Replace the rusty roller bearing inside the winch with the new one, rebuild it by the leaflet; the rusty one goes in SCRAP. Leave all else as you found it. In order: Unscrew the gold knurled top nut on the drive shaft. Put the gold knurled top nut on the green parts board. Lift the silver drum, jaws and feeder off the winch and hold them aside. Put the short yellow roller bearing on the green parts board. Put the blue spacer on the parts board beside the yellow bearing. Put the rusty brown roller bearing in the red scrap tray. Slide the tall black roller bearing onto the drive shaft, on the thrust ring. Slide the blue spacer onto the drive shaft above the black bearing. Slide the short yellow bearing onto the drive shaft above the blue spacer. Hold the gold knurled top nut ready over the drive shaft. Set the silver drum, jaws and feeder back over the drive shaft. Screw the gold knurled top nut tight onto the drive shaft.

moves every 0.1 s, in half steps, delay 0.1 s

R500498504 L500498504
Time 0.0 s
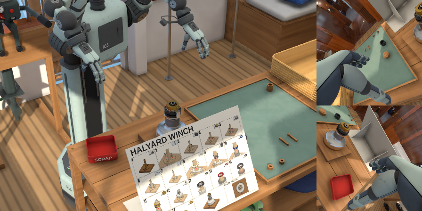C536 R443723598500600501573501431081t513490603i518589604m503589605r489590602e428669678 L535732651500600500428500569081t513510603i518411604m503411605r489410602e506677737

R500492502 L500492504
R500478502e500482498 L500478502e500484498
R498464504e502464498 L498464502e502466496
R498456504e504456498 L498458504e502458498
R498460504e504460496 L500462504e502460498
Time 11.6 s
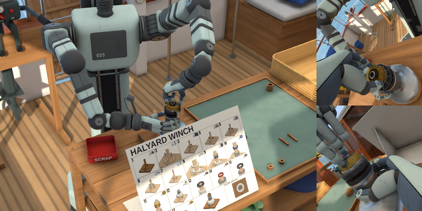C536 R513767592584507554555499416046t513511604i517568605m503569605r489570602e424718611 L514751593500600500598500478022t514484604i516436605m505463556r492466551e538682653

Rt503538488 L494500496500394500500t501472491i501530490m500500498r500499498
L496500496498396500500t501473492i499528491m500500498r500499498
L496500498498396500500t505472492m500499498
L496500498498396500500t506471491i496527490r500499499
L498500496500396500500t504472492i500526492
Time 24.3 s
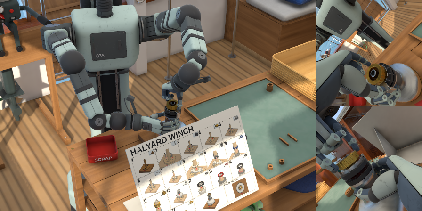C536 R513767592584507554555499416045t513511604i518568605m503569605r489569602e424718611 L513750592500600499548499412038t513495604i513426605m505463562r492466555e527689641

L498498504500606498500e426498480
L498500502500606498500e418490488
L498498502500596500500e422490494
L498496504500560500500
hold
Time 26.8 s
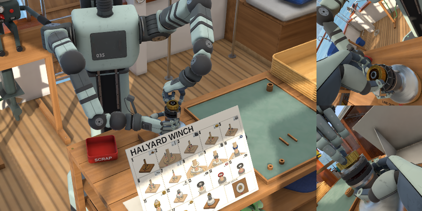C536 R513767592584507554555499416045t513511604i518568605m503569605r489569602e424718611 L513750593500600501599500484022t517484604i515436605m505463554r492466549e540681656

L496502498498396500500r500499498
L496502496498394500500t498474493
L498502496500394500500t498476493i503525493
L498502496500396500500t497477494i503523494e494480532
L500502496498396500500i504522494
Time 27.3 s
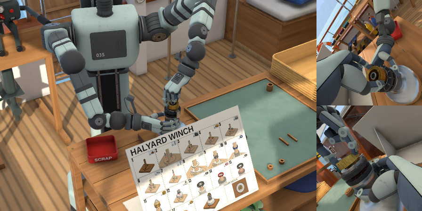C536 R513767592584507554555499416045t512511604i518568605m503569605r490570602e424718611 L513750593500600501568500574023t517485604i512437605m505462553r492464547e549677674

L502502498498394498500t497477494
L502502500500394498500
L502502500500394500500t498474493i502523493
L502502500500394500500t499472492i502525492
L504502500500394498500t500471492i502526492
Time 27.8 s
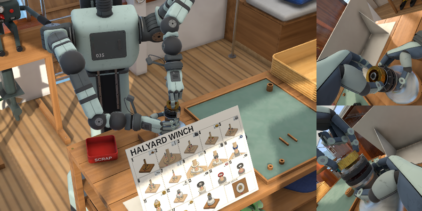C536 R513767592584507555555499416045t512511604i518568605m503569605r490570602e424718611 L513750592499600501477499597024t514486604i514437605m505462553r492464547e533666672

L504500502500394498500e392502432
L504500504500394498500t501473492
L504500504500394498500
L502500506500394498500t500475493i504524493e402540436
L502500506500402500500e400544446
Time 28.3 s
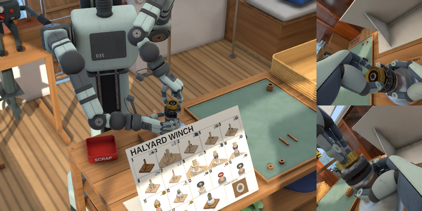C536 R513767592584507555555500416045t513511604i518568605m503569605r490569602e424718611 L513750592499600500406500534023t514486604i512437605m505462553r492464547e506667656

L500500506500440500500t499476494i504523494
hold
L498500506502498500500
hold
L498500504t500475493i502524493
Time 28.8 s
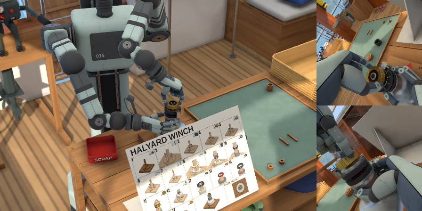C536 R513767592584507554555500416045t513511604i518568605m504569605r490569602e424717611 L513750592500600499401500487023t513485604i513437605m505462553r492464547e492673649

L498498504500500500500
hold
hold
hold
L498500504500508500500t500478495i502522495
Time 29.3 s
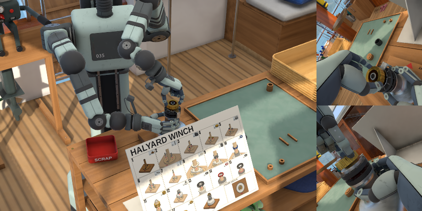C536 R513767592584507554555500416045t513511604i518568605m504569605r490569602e424717611 L513750592500600499401500486023t512485604i513437605m505462553r492464547e492673649

R498498502 L498500504502514500500t500491499i501509499
R498496502t503538488 L498500506502522500500t500501500i501500500
L498500504502536500500i501500500
L500500504500566500500i500499500
R498494502 L500500504500594500500t499500500
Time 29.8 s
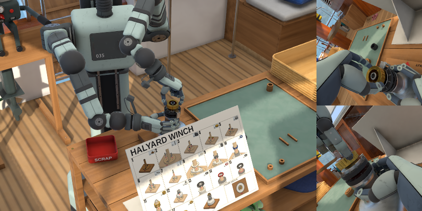C536 R513767592584507555555500416045t513511604i518568605m503569605r490569602e424717611 L513750592500600500400500508026t514487604i513435606m505462553r492464547e495670652

L498500504500606502500t498501500i499498500
L498500504500610500500t498506500i500495500m500501502r500501502
L498500502500610500500t498509500i500491500m500501505r500501504
L496500502500610500500t499509500i500493500r500502506
L496498502498610502500t500503500i500497500m500500505r500502505
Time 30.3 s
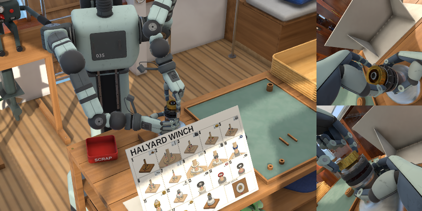C536 R513767592584507554555500416045t512511604i518568605m503569605r490569602e424717611 L513750592500600501451499587036t512494605i513428606m505463556r492465549e515662668

L496498504498608502500m500500505r500501505
R498496502500500500500 L498498502498608500500e600548522
L498498502498608500500t500498500m500500503
L498498502500606500500t500499500
L496498502500606500500
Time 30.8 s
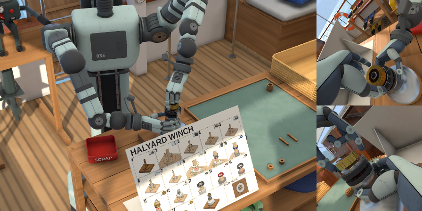C536 R513767592584507554555500416045t512511604i518568605m503569605r490569602e424717611 L513750592500600500549500587038t513495605i513427606m505463562r492466555e543671677

L496498502498608500500
L498498502498608500500
L498498502500606498500
L498498504500608498500
L498498504500606500500
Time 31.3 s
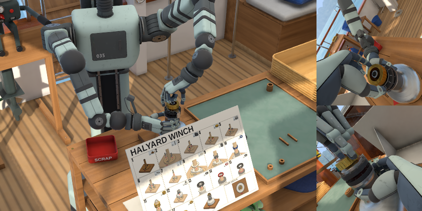C536 R513767592584507554555500416045t512511604i518568605m503569605r490569602e424717611 L513750592500600500600500505037t512495605i513427606m505463562r492466555e543678663

L498498504502606500500
L498500504502606498500
L496500504500606498500
L496498504500606498500e436528446
L498498504500604498500
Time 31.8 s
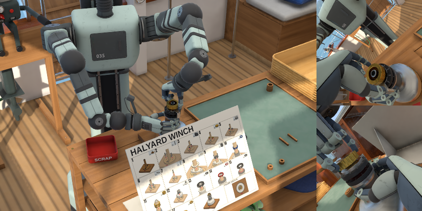C536 R513767592584507554555500416045t512511604i518568605m503569605r490569602e424717611 L513750592500600499557500418037t512495605i513427606m505463562r492466555e530687644

L498498504502604498500
L498498504500606498500e426502478
L496498504500606498500
L496496504500598498500e422492492
L498496504502560500500
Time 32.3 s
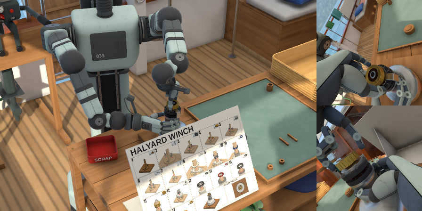C536 R513767592584507554555500416045t512511604i518568605m503569605r490569602e424717611 L513750592500600499462500408037t512495605i513427606m505463562r492466555e511688637

Rt505538488m500486496 L498498504502522500500
hold
hold
hold
L498498504498496500500t500499500i500501500
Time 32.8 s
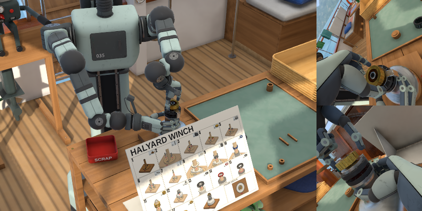C536 R513767592584507555555500416045t513511604i518568605m503568605r490569602e424717611 L513750592500600500445500416037t512495605i513427606m505463562r492466555e504687637

L498498504498492500500t500495500i500504500
L498498504500488500500t500492500i500508500
L498498504500484500500t500489500i500510500
L498500504500470500500t500499500i500501500
L496500504500452500500t501492499i501509499m500500499r500500499
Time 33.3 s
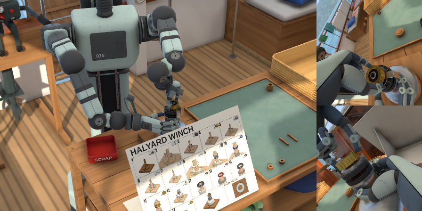C536 R513767592584507554555500416045t513511604i518568605m503568605r490569602e424717611 L513750592500600500456500410026t513487605i513433606m505463562r492466555e506687637

L496500502498426500500t502481496i502521495m500500497r500500498
L498498502498406500500t503467489i504534488r500500497
L496498502500398502500t503468489i504536487m500500497
L494498502500396502500t503465487i505539485m500500497r500500498
L494498500498396500500t501466487i507539485r500500498
